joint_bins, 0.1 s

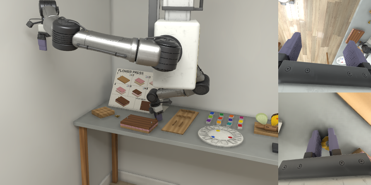R joints -40 23 23 105 22 -85 -42, 91 -506 17, -23 -13 -96, -48 88 0, 18. L joints 99 7 -79 67 -86 101 45, 596 -18 560, 4 -6 -100, -27 -96 5, 94. Torso joints 681. Base. Camera -1 1304 774, 12 -95 -30, -99 -13 1

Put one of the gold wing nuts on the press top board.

129 129 127 128 125 126 130 45 128 128 128 128 128 128 128 255 128 128 128 128
